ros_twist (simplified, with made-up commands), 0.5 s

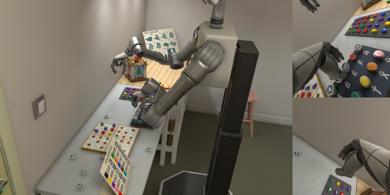R 639 -281 252, 0 0 -100, 100 0 0, 39, tips 14 23 134, 25 78 135, 7 78 136, -11 44 71. L 462 -136 78, 1 0 -100, -87 50 -1, 40, tips 14 -23 134, 26 -79 136, 6 -79 135, -11 -43 70. Base. Camera 159 1407 990, 14 -87 -47, -98 -19 4

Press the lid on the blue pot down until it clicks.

right_twist: {linear: {x: 0.000, y: 0.000, z: 0.000}, angular: {x: 0.00, y: 0.00, z: 0.00}}
right_gripper: {position: 0.039}
right_thumb: {thumb_x: 0.000, thumb_y: 0.000, thumb_z: 0.000}
right_index: {index_x: 0.000, index_y: 0.000, index_z: 0.000}
right_middle: {middle_x: 0.000, middle_y: 0.000, middle_z: 0.000}
right_ring: {ring_x: 0.000, ring_y: 0.000, ring_z: 0.000}
left_twist: {linear: {x: 0.041, y: -0.030, z: -0.005}, angular: {x: -0.07, y: -0.13, z: 0.00}}
left_gripper: {position: 0.039}
left_thumb: {thumb_x: 0.000, thumb_y: 0.000, thumb_z: 0.000}
left_index: {index_x: 0.000, index_y: 0.000, index_z: 0.000}
left_middle: {middle_x: 0.000, middle_y: 0.000, middle_z: 0.000}
left_ring: {ring_x: 0.000, ring_y: -0.001, ring_z: 0.002}
cmd_vel: {linear: {x: 0.000, y: 0.000}, angular: {z: 0.000}}
